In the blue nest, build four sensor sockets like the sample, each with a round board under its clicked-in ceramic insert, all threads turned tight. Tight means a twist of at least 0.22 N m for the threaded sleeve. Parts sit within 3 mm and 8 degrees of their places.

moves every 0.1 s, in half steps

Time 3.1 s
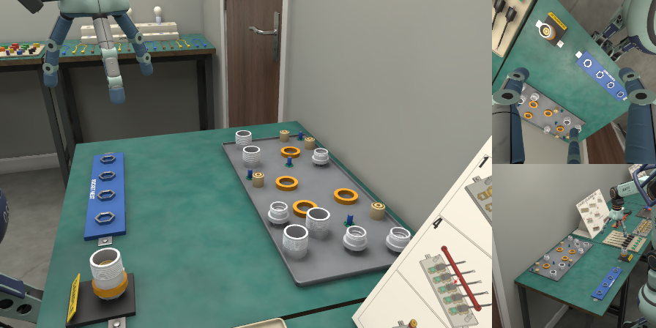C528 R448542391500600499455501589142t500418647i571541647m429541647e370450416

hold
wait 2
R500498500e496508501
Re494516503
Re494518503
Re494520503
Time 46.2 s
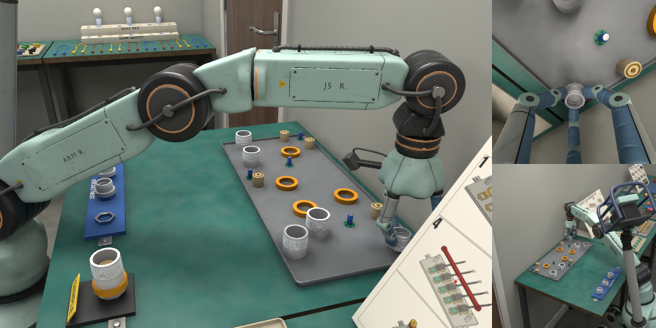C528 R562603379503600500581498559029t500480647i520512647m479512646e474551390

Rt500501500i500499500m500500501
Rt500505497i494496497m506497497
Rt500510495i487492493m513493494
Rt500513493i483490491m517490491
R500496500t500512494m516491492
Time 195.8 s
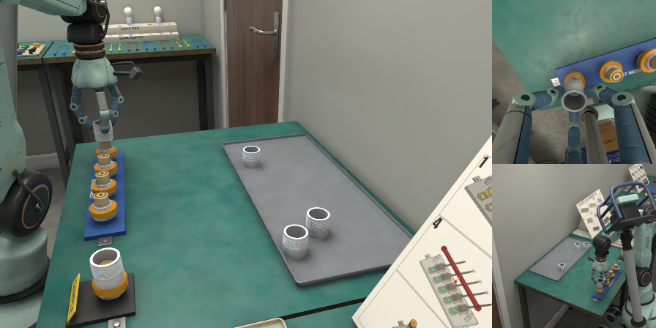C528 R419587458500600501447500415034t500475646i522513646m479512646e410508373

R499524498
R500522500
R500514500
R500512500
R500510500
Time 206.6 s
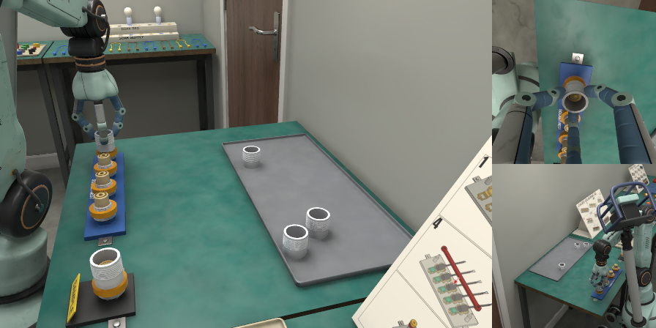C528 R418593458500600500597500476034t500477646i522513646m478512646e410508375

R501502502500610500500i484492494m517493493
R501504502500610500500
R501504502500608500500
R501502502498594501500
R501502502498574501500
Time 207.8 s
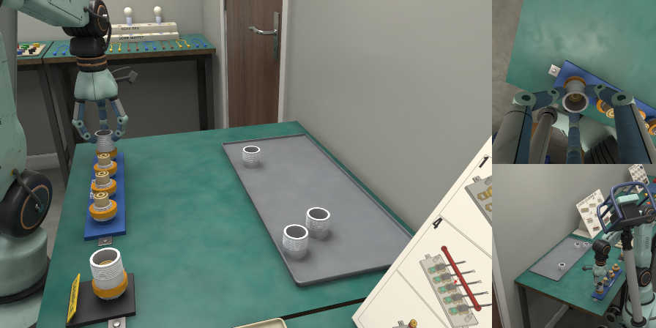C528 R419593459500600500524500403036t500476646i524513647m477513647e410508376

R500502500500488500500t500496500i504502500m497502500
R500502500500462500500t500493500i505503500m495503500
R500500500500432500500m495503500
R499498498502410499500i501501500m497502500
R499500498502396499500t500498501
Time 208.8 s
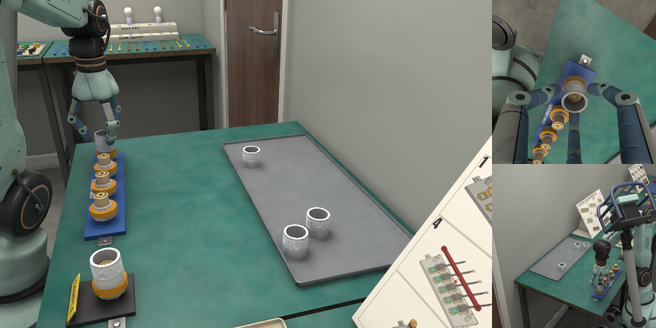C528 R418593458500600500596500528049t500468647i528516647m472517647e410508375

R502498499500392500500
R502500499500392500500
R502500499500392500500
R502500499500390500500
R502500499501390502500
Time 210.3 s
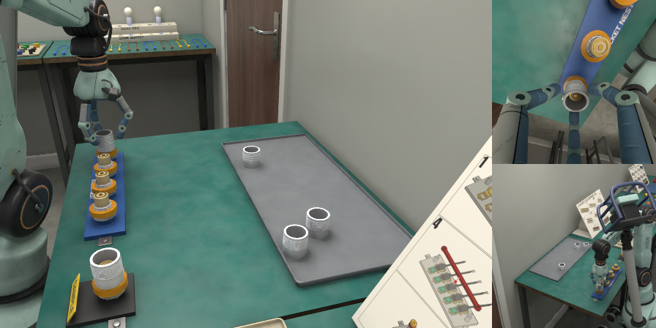C528 R419593458500600500403500475049t500468647i528516647m472517647e410508375

R498500501500406500500
R498500501500426500500
R500500500500458500500
hold
R500500500500498500500
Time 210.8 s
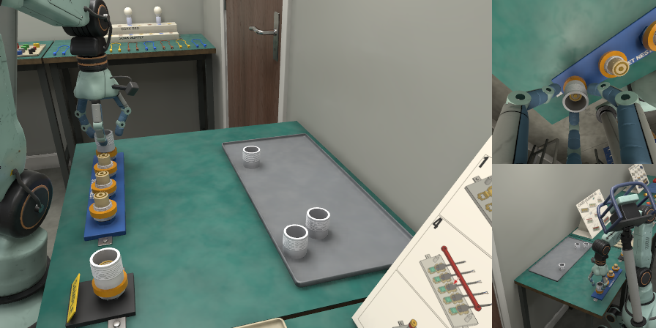C528 R419593458500600500424500435049t500468647i528516647m472517647e410508375

hold
hold
Rt500506500i495497500m504497500
hold
Rt500506500m505497500
Rt500506500i495497500m505497500
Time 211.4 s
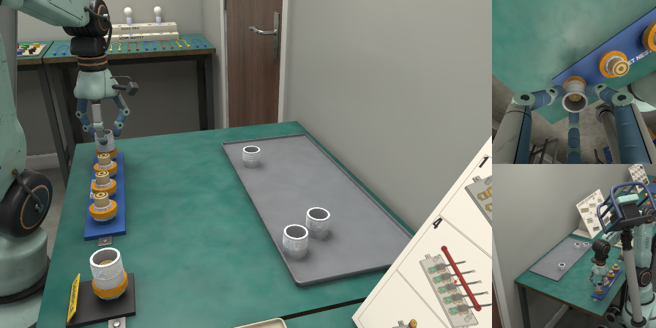C528 R419593458500600500424500435038t500474647i524513647m476514647e410508375

Rt500505500i495497500m505497500
Rt500503500i499500500m501500500
Rt500504498i493497497m507496497
Rt500509496i487493494m512493494
R500502500500506500500t500512495i483490492m517490492
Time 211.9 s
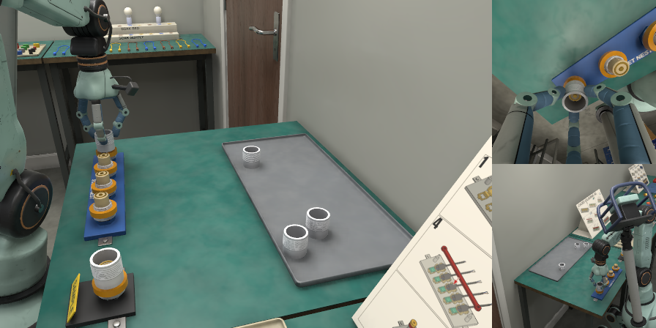C528 R419593458500600500423500436034t500477647i523513647m477513647e410508375

R500500500500530500500t500512495
R500500500500558500500
R502502499500586500500i483492493m515491493
R501502497500602500500
R499504498500610500500
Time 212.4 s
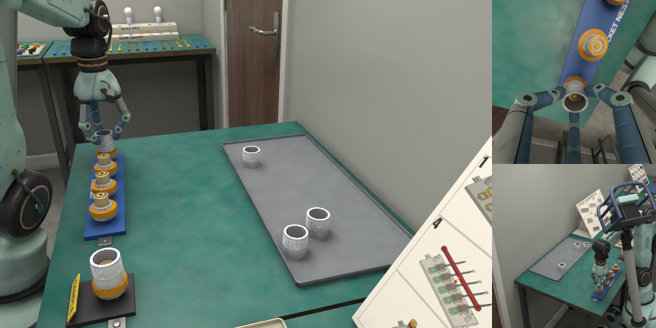C528 R419593458500600500400500502033t500477646i523512647m478513646e410508375

R499504498498610501500
R500504500498608501500
R500504500498610501500
R499504498500610500500
R497504499499612498500
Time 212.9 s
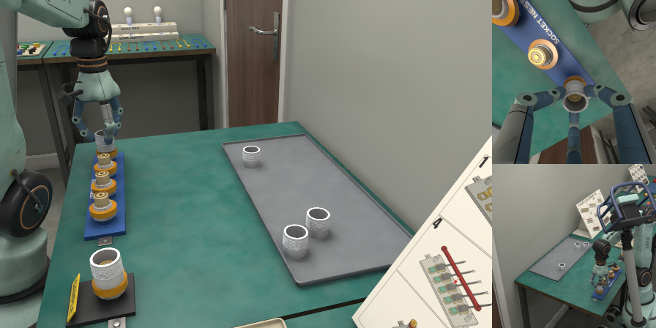C528 R419594458500600500451500587033t500477646i523512647m478513646e410508375

R498504501498610501500
R498504501498610501500
R498504501500610500500
R498504501500608500500i483493492
R498504501500610500500
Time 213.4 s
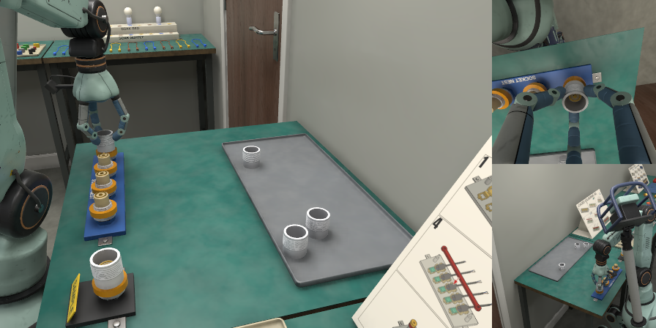C528 R419594458500600500551500586033t500477646i522512646m478513646e410508375

R498504501500610500500
R501502502500612500500
R501502502498612501500
R499504503498610501500
R499504503500608500500
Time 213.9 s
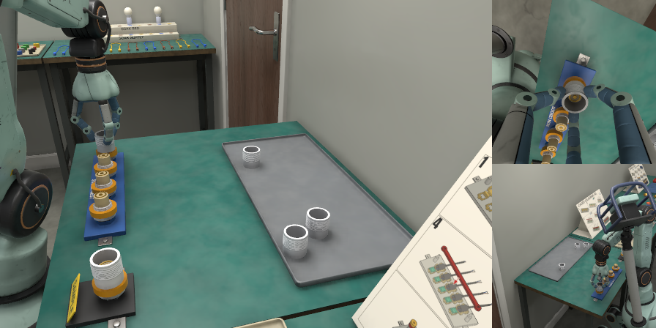C528 R418594458500600500600500498033t500477646i522513646m477512646e410508375

R501502502499608498500
R501502502499610498500
R501504502500610500500
R501504502500608500500
R501502502500594500500
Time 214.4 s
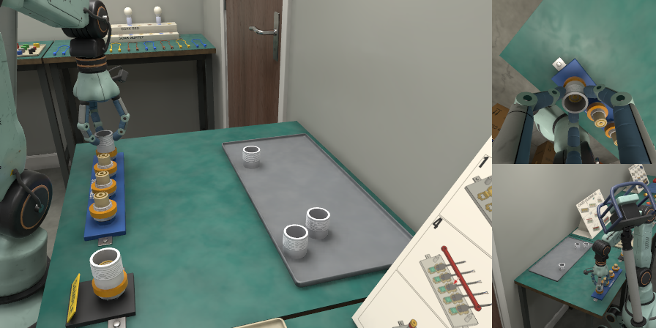C528 R419594458500600500558500419033t500477646i522513646m477512646e410508376

R500502500500574500500
R500502500499542498500i484492493m516493493
hold
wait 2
Rt500506498i492496497m508496497
R500500500t500501500i499500500m500500501
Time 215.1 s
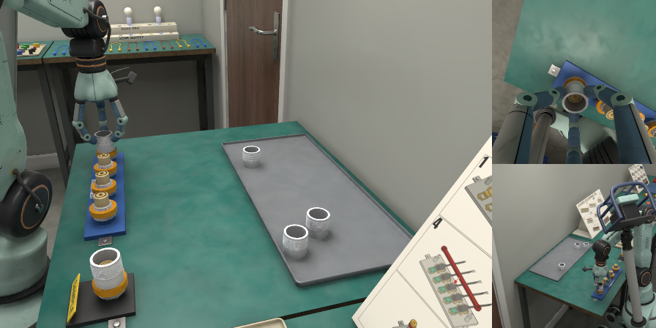C528 R419594459500600500526500404033t500478646i522513646m477513646e410508376

R500500500500496500500t500498500i502501500m498501500
R500500500500488500500t500496500i503502500m497502500
R500500500500462500500t500491500i506503500m495503500
R499500498501434502500t500492500m495503500
R499500498501412502500i503501500m498501500
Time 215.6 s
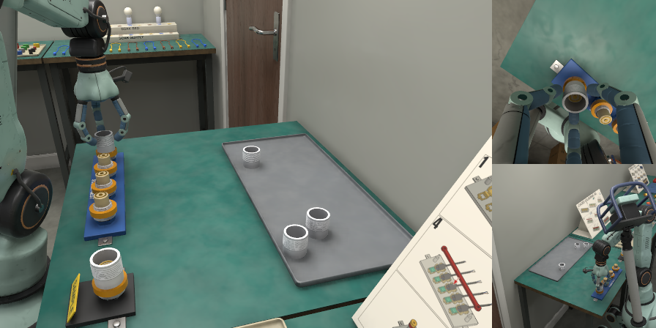C528 R419594458500600500546500411045t500471647i527516647m473516647e410508375

R499500498500398500500
R500500500500392500500
R500500500500390500500
R499500498502392499500
R499500498503392501500
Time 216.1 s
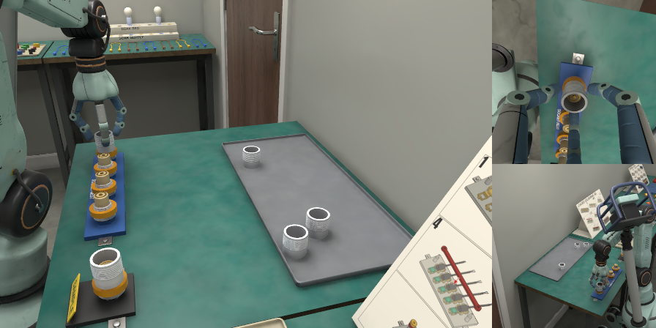C528 R418594458501600500600499499049t500467647i529516647m472516647e410508375

R501500497501392502500
R502498499500392500500
R502498499500392500500
R502500499500392500500
R502500499500392500500
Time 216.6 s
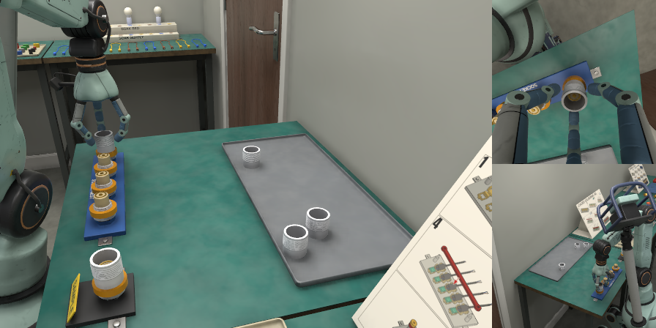C528 R419594458500600500552500585049t500467647i529516647m472516647e410508375

R500500500500390500500
R500500500500390500500
R502500499500392500500
R503500501500392500500
R503500501501392502500
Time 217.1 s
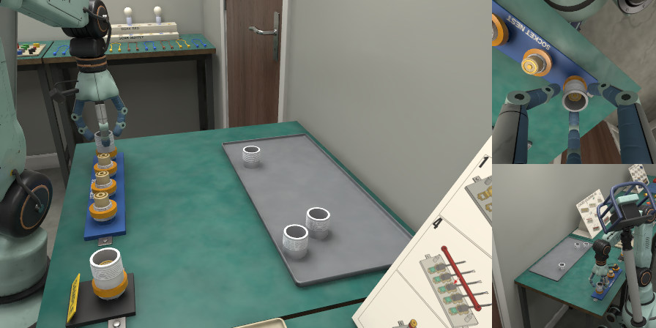C528 R419594458500600500453500588049t500467647i529516647m472516647e410508375

R501500502501392502500
R501500502502390499500
R501500502502390499500
R500500500500392500500
R500500500500392500500
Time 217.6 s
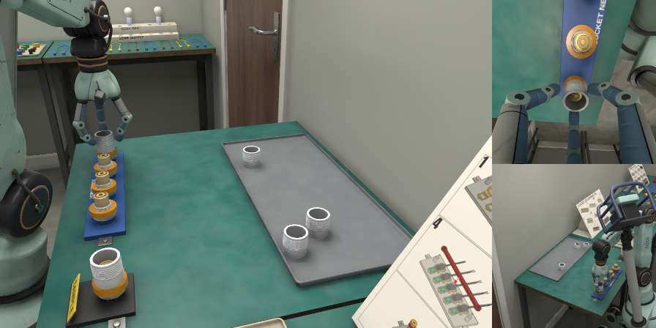C528 R419594458500600500400500504049t500467647i529516647m472516647e410508375

R499500503502394499500
R499500503502406499500
R500500500500428500500
R500500500500460500500
R500500500500486500500
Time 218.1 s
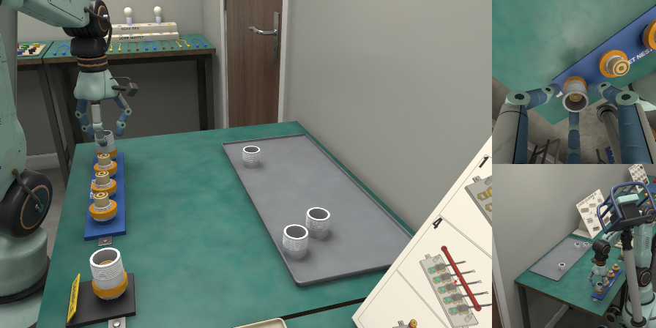C528 R419594458500600500424500436049t500467647i529516647m472516647e410508375

hold
hold
Rt500505500i495498500m505497500
hold
Rt500505500m505497500
Rt500505500i496497500m505497500
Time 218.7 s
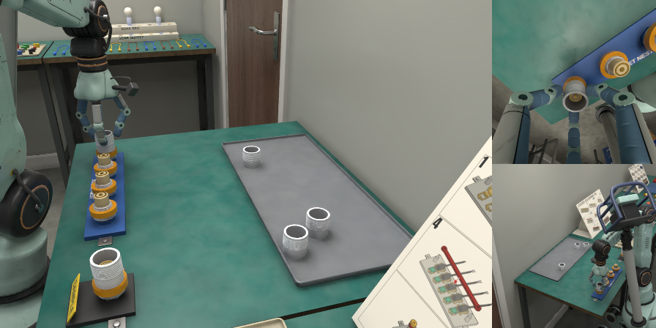C528 R419594458500600500424500435040t500472647i525514647m476514647e410508375

Rt500505500i496497500m505497500
Rt500505500i499500500m501500500
Rt500501500i498499499m503499499
Rt500504498i492496497m509495496
Rt500508496i486492494m515491493
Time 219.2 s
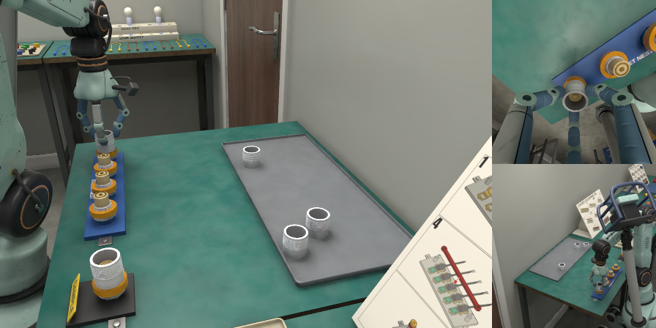C528 R419594458500600500424500435036t500476647i524513647m478513647e410508375

Rt500512495i483490492m517490492
R500500500500504500500
R500500500500528500500i483492493
R500502500500556500500
R502502499500580500500
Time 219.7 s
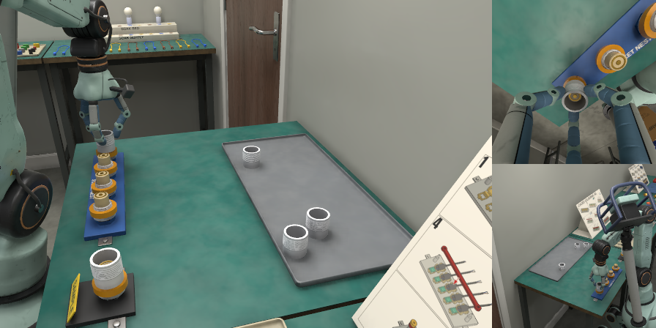C528 R419594458500600500412500453033t500477646i523512646m479512646e410508375

R501502497500594500500
R499504498498602501500
R499504498498604501500
R500504500500604500500
R499504498500604500500
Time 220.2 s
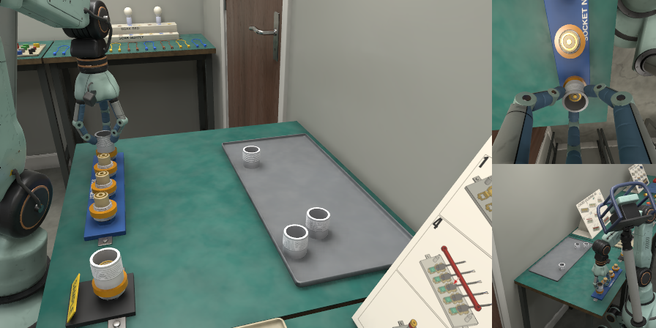C528 R419594458500600500410500544033t500477646i523512646m479512646e410508375

R499504498498604501500
R500504500498604501500
R498502501500604500500
R497502499500606500500
R498504501498602501500
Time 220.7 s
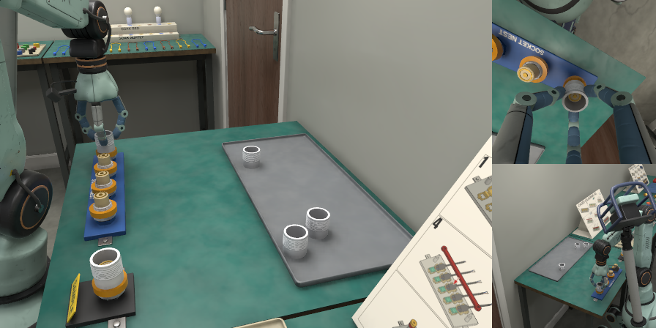C528 R419594458500600500488500599033t500477646i523512646m479512646e410508374

R498504501498604501500
R498504501500606500500
R498504501500602500500
R498504501500604500500
R499504503500604500500
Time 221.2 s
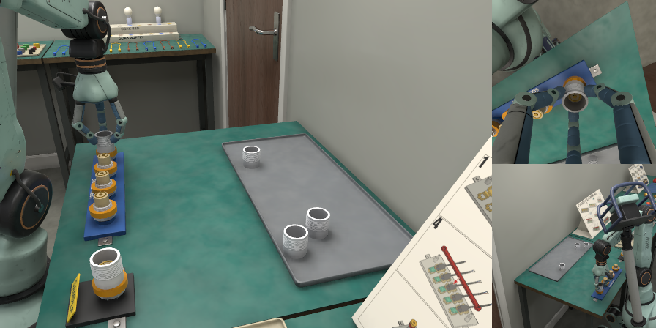C528 R419594458500600500576500565033t500477646i523512646m478512646e410508375

R499502503500604500500
R499504503500602500500
R499504503500600500500i483494493m516491493
R500502504500596500500i481496493m514490493
R501504504500584500500i479499493m512486493
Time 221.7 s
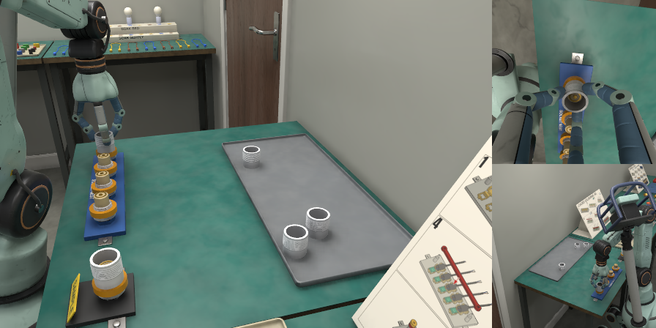C528 R418594458500600500597500475033t500477646i525507646m482518646e410508375

R501502502500572500500i480503494m510481493
R501502502500560500500i480506494m508478493
R500502500500546500500i481508495m507475493
R500502500500528500500
hold
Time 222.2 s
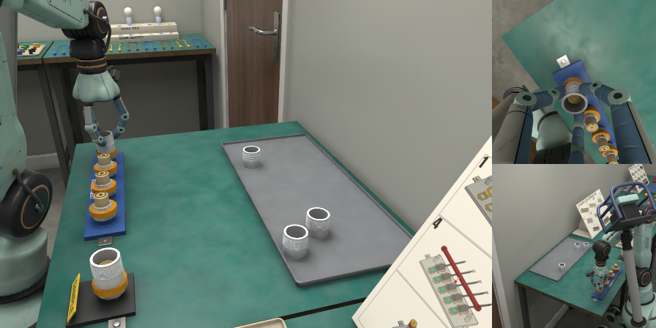C528 R419594458500600500575500433033t500477646i523504645m483521646e410508375

hold
R499500498t500508496i487503496m509482494
Rt500503499i496501499m503494499
R499498498t500499500i501501500m499500500
R500496500t500497500i502503500m497501500
R500488500500500500500t500495500i503504500m495502500
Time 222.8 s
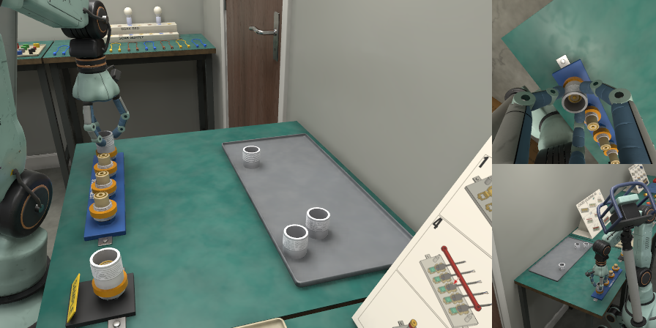C528 R419594458500600500574500433038t500475646i525505645m481522647e410508375

R502478499500496500500t500489500i508509501m489502500
R511466500500488500500t500491500i506511501m490498500
R524458502500476500500i503509501m492496500
R553464499500462500500t500499500i500506501m496495500
R582478497500452500500
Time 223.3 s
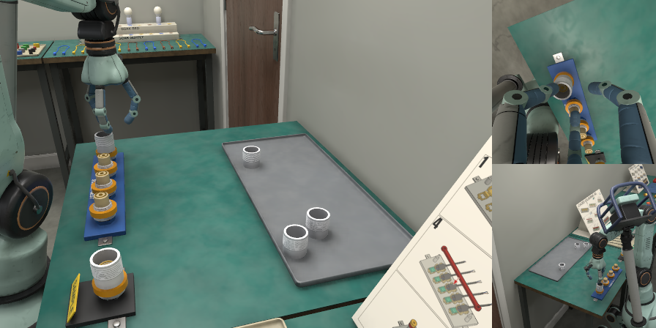C528 R427585458500600500587500452054t500465646i531516646m470519647e408508374

R597492497500448500500
R599500497499448498500m500499500
R599502497499448498500
R599506497501448497500
R599508497501448497500
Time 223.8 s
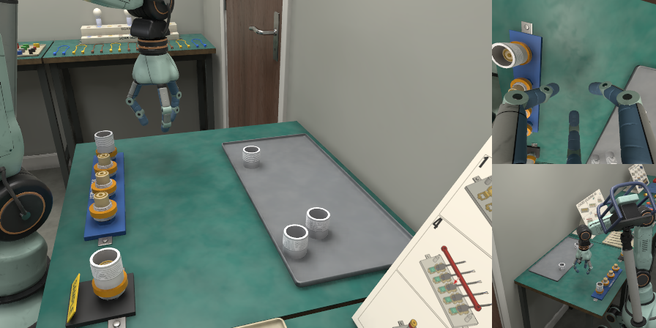C528 R454585457499600500600501499054t500465646i530517647m470518647e404505387

R600510499499446498500
R600512499499446498500
R599516497501448497500
R599518497501448497500
R599518497499446498500
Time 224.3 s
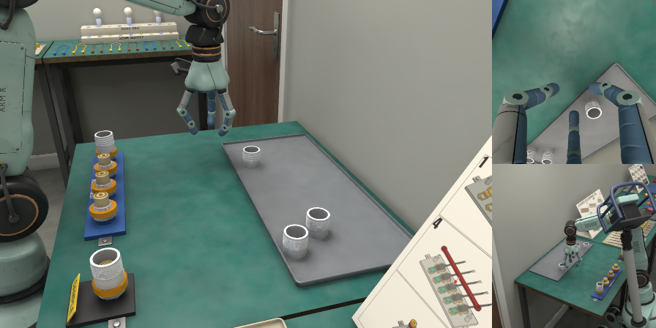C528 R481588456499600500588501548054t500466646i530517647m470518647e414506402

R593520497499448498500
R585522498501448497500
R568522498501448497500
R553520499499446498500
R537518501499446498500
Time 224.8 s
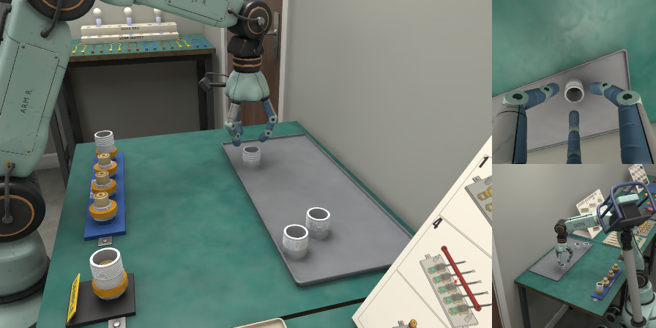C528 R501593455499600500554500584054t500466646i530517647m470518647e428512411

R523518500501450497500
R510514498501458497500
R502508499500468500500
R500504500500482500500
R500504500500494500500
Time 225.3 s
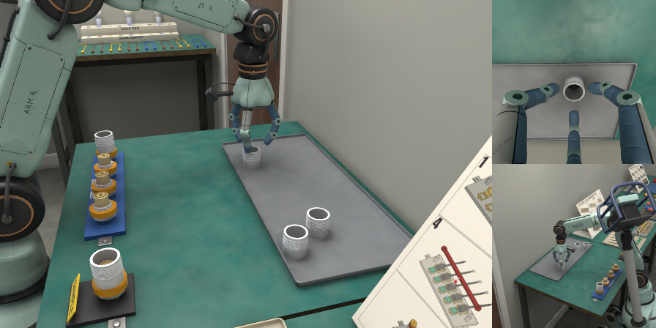C528 R503596455500600500526500597054t500466646i530517647m470518647e431513412

hold
hold
hold
R500506500
R499512498
R499520498
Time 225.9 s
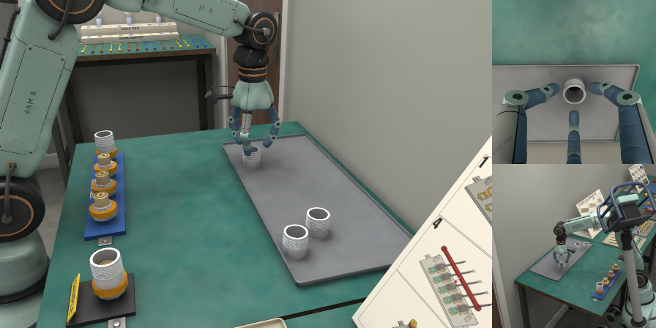C528 R503598455500600500526500596054t500466646i530517647m470518647e431513412

R498522501
R498520501
R500514500
R502508499
R500504500
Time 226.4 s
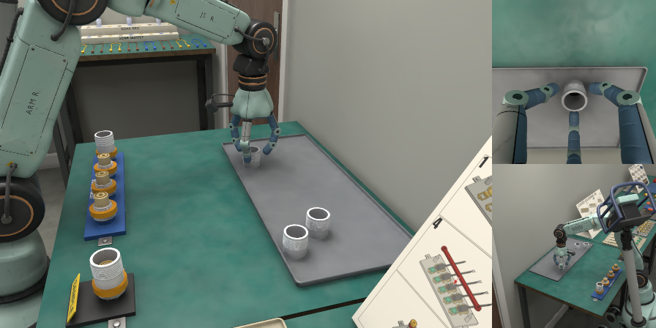C528 R503602455500600500526500596054t500466646i530517647m470518647e432514413

hold
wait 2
Rt500504500i495498500m504497500
hold
Rt500504500i495498500m504497500
Rt500504500i495497500m504498500
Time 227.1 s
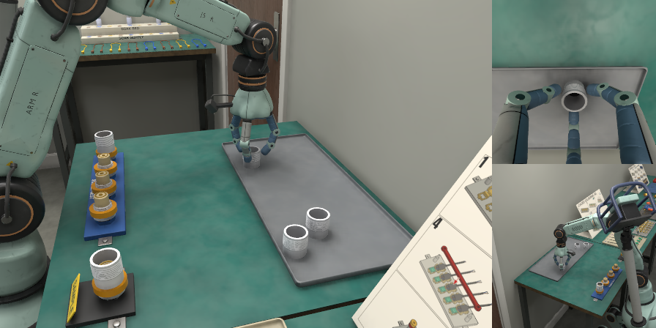C528 R502602455500600500526500596045t500469646i526515647m473515647e432514413

Rt500504500i495497500m504498500
Rt500504500i495497500m504498500
Rt500504500i495497500m504498500
Rt500504501i499500500m501500500
Rt500502499i496497498m504498498
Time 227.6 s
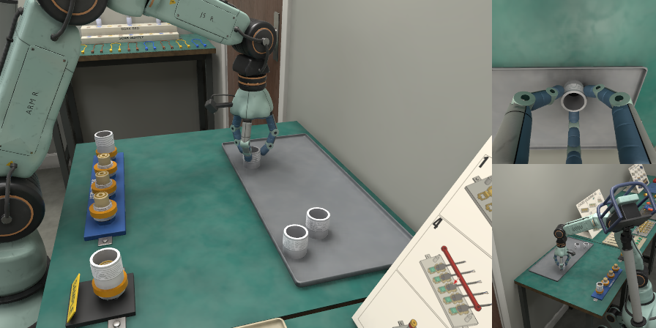C528 R502602455500600500526500596036t500474647i522513647m476514647e432514413

Rt500506497i490494495m510494496
Rt500510495i484490492m516491493
Rt500511495i484491492m516491493
R500498500500498500500t500511496
R500492500i485493493
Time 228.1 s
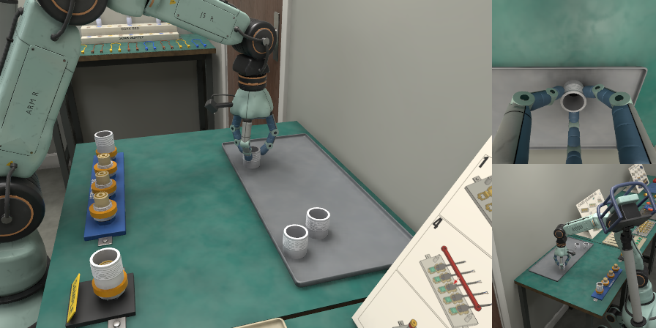C528 R502602455500600500526500597034t500475646i521511646m478513646e432514413

R497478499500490500500
R493464498500476500500m515491493
R480454497500458500500
R459446492500444500500
R437448485500436500500
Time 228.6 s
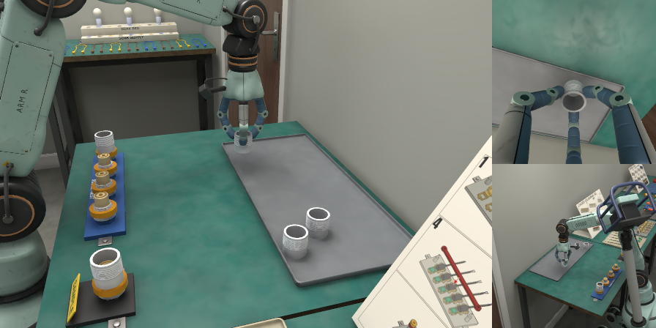C528 R496590454500600500490500599034t500475646i520512646m478512646e426510409

R420454481500432500500
R411464480500434500500
R407472480500434500500
R405478480501434502500
R402482479499432503500
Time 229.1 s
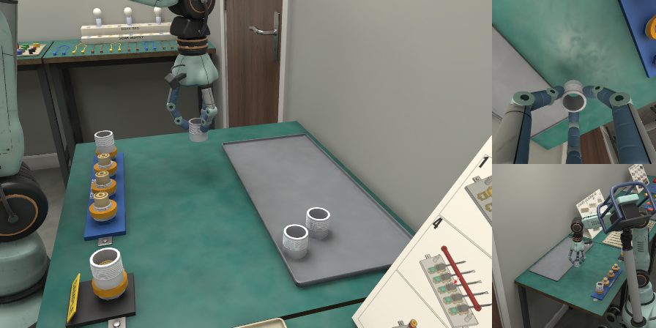C528 R471582448501600500432500574034t500475646i520512646m478512646e406505395

R402488479499434503500
R400492480501434502500
R402494479501434502500
R402496479501432502500
R405500480499432503500
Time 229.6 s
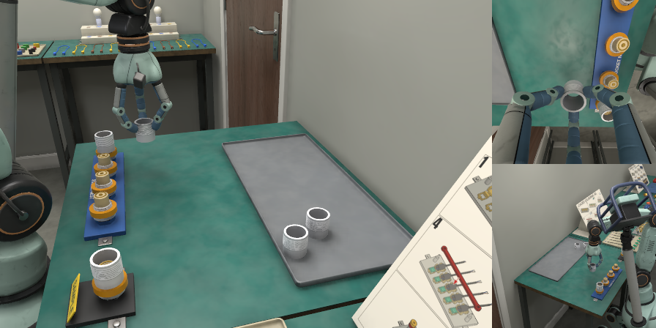C528 R444580442501600500402501518034t500475646i520512646m478512646e393506375

R411504480499434503500
R419508484501434502500
R435510486501434502500
R454512492499434503500
R471514496499434503500
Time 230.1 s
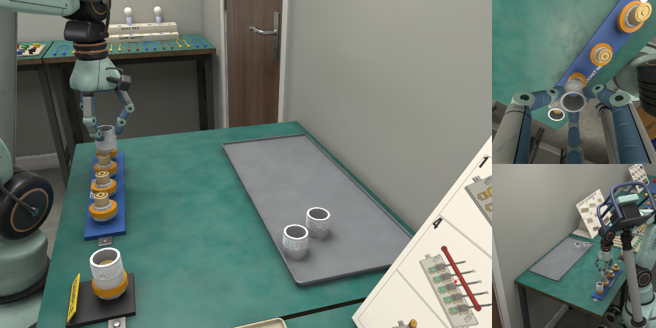C528 R426583439500600500410500456034t500475646i520512646m478512646e396512358

R484514497501440502500
R493510498500452500500
R498506501500470500500
R500504500501486502500
hold
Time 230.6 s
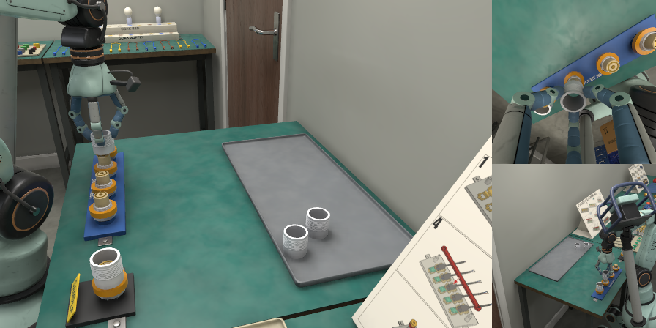C528 R424585438500600500428499430034t500475646i520512646m478512646e397512357

R500500500500498500500
hold
hold
hold
R499504498
R499510496502500499500
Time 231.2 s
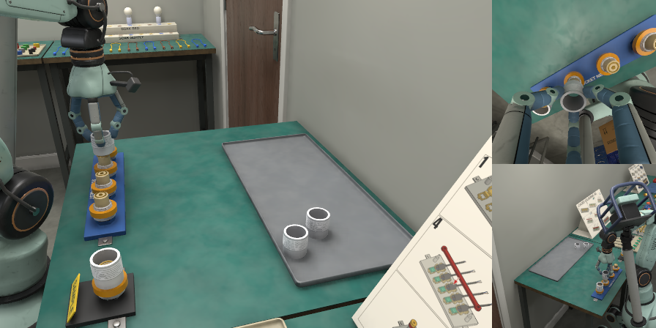C528 R424586438500600500429500430034t500475646i520512646m478512646e397512357

R499518496
R499524498
R500522500
R500516500
R500512500
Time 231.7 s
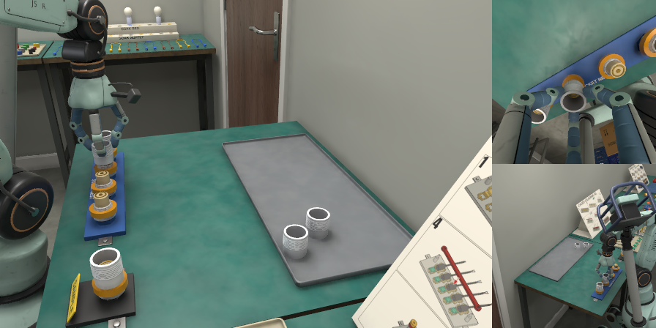C528 R424591438500600500429500429034t500475646i520512646m478512646e396512357

R500510500
R500508500
R500506500
hold
Ri486493494
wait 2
